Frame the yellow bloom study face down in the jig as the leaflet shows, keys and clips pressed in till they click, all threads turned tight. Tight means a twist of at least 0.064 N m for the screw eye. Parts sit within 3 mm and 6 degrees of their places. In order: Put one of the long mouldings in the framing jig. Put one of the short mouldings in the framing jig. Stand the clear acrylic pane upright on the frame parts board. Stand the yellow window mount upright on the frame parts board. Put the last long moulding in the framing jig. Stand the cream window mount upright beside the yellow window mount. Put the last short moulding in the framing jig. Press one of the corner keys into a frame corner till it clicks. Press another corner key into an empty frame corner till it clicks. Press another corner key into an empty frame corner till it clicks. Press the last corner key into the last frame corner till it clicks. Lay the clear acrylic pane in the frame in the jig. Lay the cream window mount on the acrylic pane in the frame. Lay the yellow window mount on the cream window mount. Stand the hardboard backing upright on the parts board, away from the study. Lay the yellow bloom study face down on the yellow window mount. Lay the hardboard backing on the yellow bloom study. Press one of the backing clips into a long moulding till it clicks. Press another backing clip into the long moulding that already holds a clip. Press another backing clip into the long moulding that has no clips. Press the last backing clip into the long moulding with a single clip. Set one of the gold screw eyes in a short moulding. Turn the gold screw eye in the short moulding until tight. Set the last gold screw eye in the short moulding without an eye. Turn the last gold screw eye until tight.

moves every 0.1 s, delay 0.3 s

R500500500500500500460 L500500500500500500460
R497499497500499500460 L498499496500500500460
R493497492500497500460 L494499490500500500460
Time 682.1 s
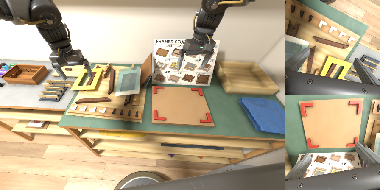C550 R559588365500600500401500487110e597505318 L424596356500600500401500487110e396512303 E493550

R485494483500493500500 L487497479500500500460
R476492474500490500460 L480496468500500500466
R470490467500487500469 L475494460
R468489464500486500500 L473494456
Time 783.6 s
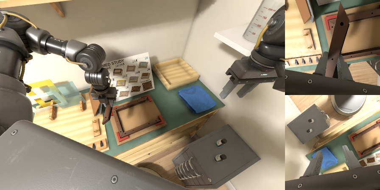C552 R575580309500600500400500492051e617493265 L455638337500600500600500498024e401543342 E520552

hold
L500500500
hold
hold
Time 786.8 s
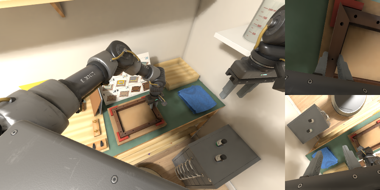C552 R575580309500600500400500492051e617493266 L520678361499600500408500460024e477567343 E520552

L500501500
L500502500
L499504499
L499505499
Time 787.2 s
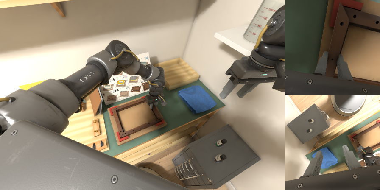C552 R575580309500600500400500492051e617493266 L520678361500600500408500460024e476567344 E520552

L498505499
L498504499
L498505499
L498505499
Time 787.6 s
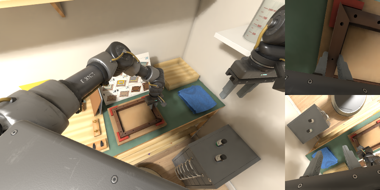C552 R575580309500600500400500492051e617493266 L519680361500600500408500460024e476568343 E520552

L499505499
L499505500
L500506500500500501500
L500505500
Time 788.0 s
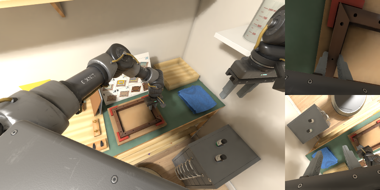C552 R575580309500600500400500492051e617493266 L519682361500600500408500460024e476570343 E520552

L500505499
L500505500
L500506500
hold
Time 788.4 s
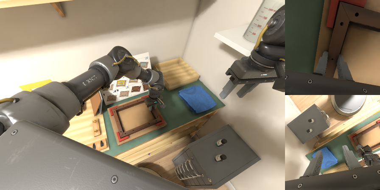C552 R575580309500600500400500492051e617493266 L518684360499600500408499460024e477572342 E520552

hold
hold
L500501501500500500500
hold
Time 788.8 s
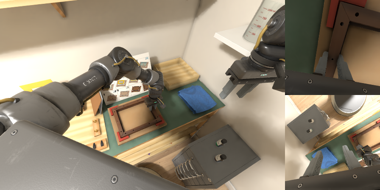C552 R575580310500600500400500492051e617494266 L519684361500600500408500460024e477572343 E520552

hold
hold
L500500500
hold
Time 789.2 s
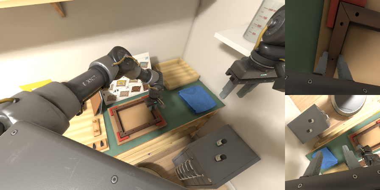C552 R575580309500600500400500492051e617493266 L519684361500600500408500460024e477572342 E520552

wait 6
L500500500500500500510
hold
hold
hold
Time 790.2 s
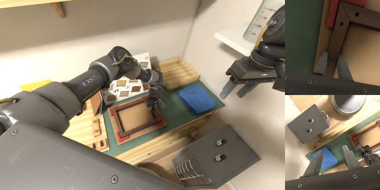C552 R575580309500600500400500492051e617493266 L519684361500600500408500460024e477572342 E520552

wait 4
L499500500
hold
hold
L500500500
hold
hold
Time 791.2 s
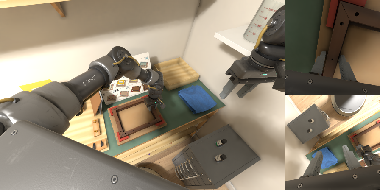C552 R575580309500600500400500492051e617493266 L518684361500600500408500460034e477572342 E520552

L500499500
L499496500
L497486499
L493476496500498500500
L484470490499496500500
L473471483499493500519
L461478476500489500500
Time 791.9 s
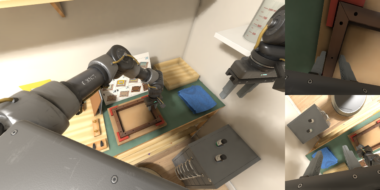C552 R575580309500600500400500492051e617493266 L518682360500600500408500460034e476570343 E520552

L454486471500486500500e446495512
L449493469499483500500e444505508
L447498468499481500500
L447500468500480500500
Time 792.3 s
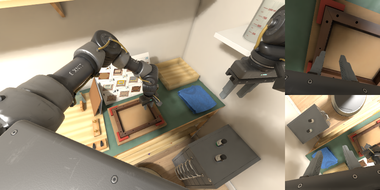C552 R575580309500600500400500492051e617493266 L508671354500600500413500451044e463560349 E520552

L446501466500481501500
L447500467499481501500
L447500467499481500500e445512491
L447501468500480500500e442514488
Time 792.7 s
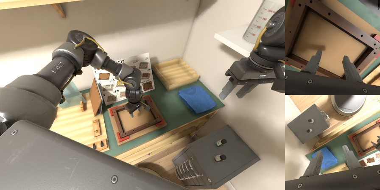C552 R575580309500600500400500492051e617494266 L487670342500600500428500431053e440562351 E520552

L447501468500481500500e446510485
L447500467500481500500e446509480
L447500467499481500500e441512472
L447500467499481501500e439509469
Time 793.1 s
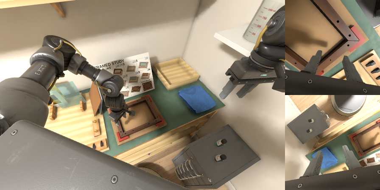C552 R575580309500600500400500492051e617494266 L466669328500600500449500414053e418565348 E520552

L447500468500481501500
L448500468500481500500e438503454
L447500468500480500500e436499445
L446500467500480500500
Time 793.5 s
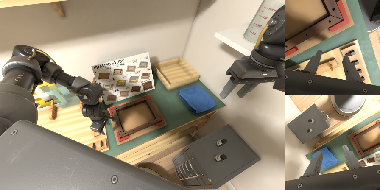C552 R575580309500600500400500492051e617493266 L444669315500600500474500403053e395569338 E520552

L447500467500481500500
L448501468500482500500
L450503469500482500500
L452511470500484500500
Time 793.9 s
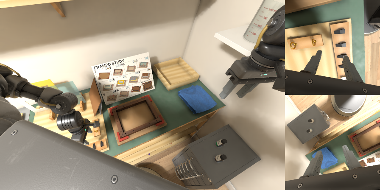C552 R575580309500600500400500492051e617493266 L423669302500600500501500400053e370568317 E520552

L456519473500486500500
L466528480500491500500
L476530487501494500500
L489521494
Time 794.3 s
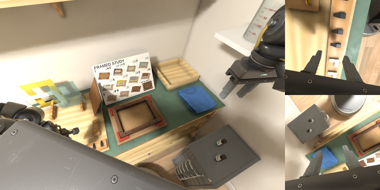C552 R575580310500600500400500492051e617494266 L402671290500600500526500403053e354559293 E520552

L496508498
hold
hold
hold
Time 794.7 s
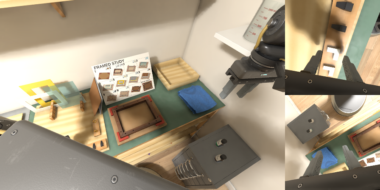C552 R575580309500600500400500492051e617493266 L392682283500600500535500406053e354560291 E520552

L500505499
L500511498499500499500
L500513498
L500511500
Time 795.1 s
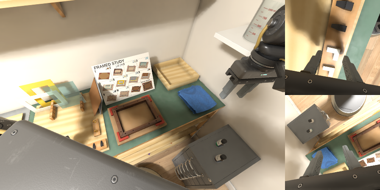C552 R575580310500600500400500492051e617493266 L392682283500600500535501406053e353560291 E520552

L501506500
hold
hold
L500500500500500500460
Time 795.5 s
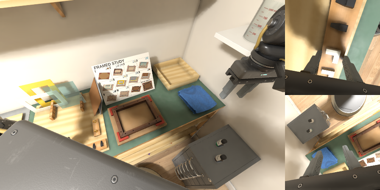C552 R575580309500600500400500492051e617493266 L392686283501600500535499406053e355563294 E520552

L500500500500500500460
L500500500500500500460
L500500500500500500460
L500500499500500500465
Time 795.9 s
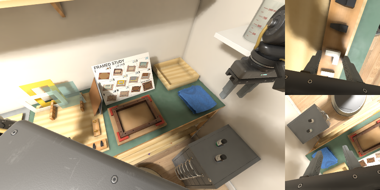C552 R575580309500600500400500492051e617493266 L392687283501600500535499406053e355564294 E520552

hold
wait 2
L500495499
L501489500
L505479503500499500500
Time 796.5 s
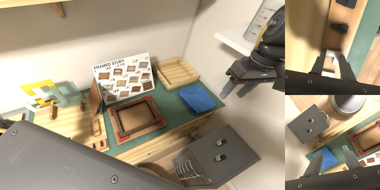C552 R575580309500600500400500492051e617493266 L392687283501600500535500406034e355564294 E520552

L511472508500498500500
L521469517500494500500
L531472526500490500500
L540480535500486501500
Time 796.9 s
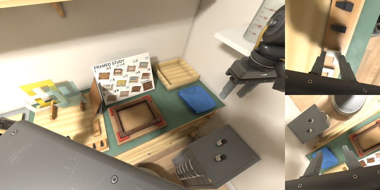C552 R575580309500600500400500492051e617493266 L393681283501600500536500407034e354561292 E520552

L546489540500482501500
L549496543500480501500e532532553
L551499543500479501500e538532555
L551501543500478500500e546526554
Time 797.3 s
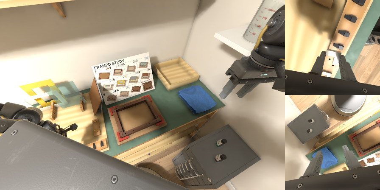C552 R575580310500600500400500492051e617493266 L406671294501600500550500413034e354559294 E520552

L551500543500478500500
L551500542500478501500
L551500542500478501500e553509545
L550500542500479500500e552503539
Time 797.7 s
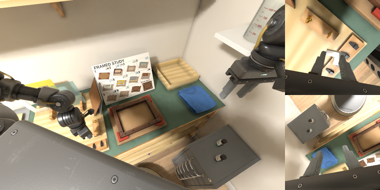C552 R575580309500600500400500492051e617493266 L426671311501600500573500432034e369571314 E520552

L550499542500479500500
L550499541500479500500
L550500541501479500500
L549500541501479500500
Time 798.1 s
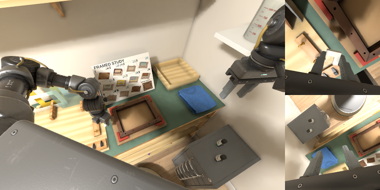C552 R575580309500600500400500492051e617493266 L446671328500600500590500456034e389574333 E520552

L549500541501479500500
L550499542500478500500
L550500541500479500500
L550500542501479500500
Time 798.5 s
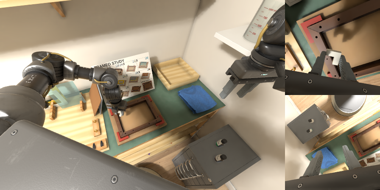C552 R575579309500600500400500492051e617493266 L466671345500600500599500485034e409576343 E520552

L550500541501479500500e559499506
L550502542501480500500
L547505540501482500500
L540513534501486500500
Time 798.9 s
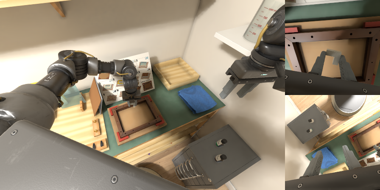C552 R575579309500600500400500492051e617493266 L486671362500600499599501515034e431577347 E520552

L530518526501491500500
L517514515501495500500
L506506506
hold
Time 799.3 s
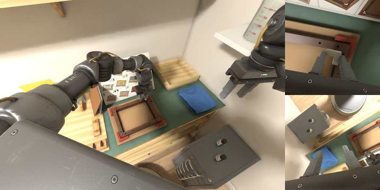C552 R575580309500600500400500492051e617493266 L504674377500600499593501538034e457578346 E520552

hold
hold
hold
hold
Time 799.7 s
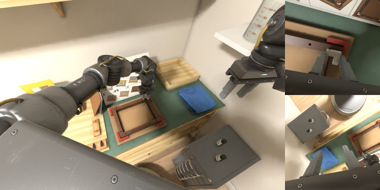C552 R575580309500600500400500492051e617493266 L507677380500600500591500541034e467580343 E520552

L500502500
L499504501501500500500
L499505501
L500505500
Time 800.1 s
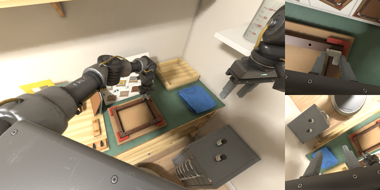C552 R575580309500600500400500492051e617493266 L507677379500600500591500540034e467580343 E520552

L500505500
L500505500
L500506499
L501508499
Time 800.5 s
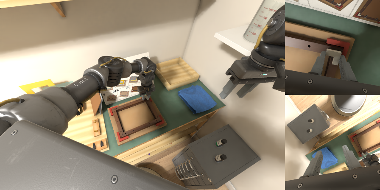C552 R575580309500600500400500492051e617493266 L507678380500600501591500540034e468581343 E520552

L500510499
L500512499
L500514499
L501501501
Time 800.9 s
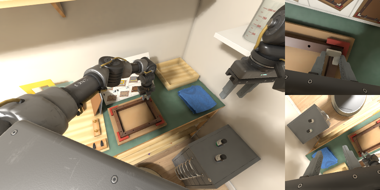C552 R575580310500600500400500492051e617494266 L507678381500600501591500541034e468582343 E520552

L500496501
hold
hold
hold
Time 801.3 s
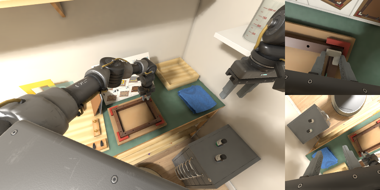C552 R575580309500600500400500492051e617493266 L507679380499600500591500540034e469582342 E520552

hold
hold
L500501500
L500503500
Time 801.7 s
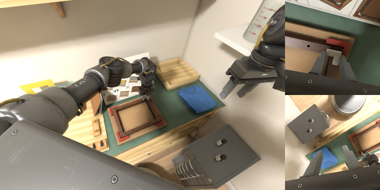C552 R575579310500600500400500492051e617493266 L507679380500600500591500540034e468582343 E520552

L500504500
L500504500
L500504500
hold
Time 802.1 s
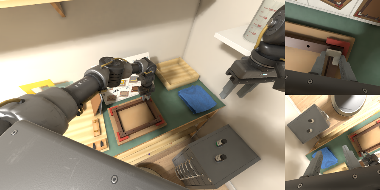C552 R575580309500600500400500492051e617493266 L507679380500600500591500540034e468582343 E520552

hold
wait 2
L500503501
L501503500
L501503499
